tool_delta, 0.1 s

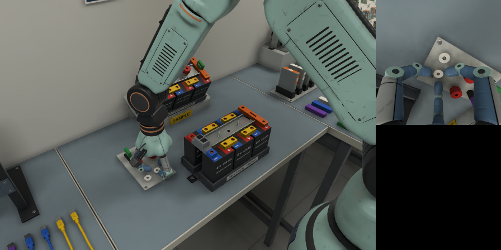R -93 569 518, 0 100 0, -60 0 80, 29, tips 0 -22 133, 19 11 133, -19 11 133. Base. Camera 584, -1 62 79, 100 1 0

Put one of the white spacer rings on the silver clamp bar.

R501500508500500503499t500500500i500500500m500500500 B500500500
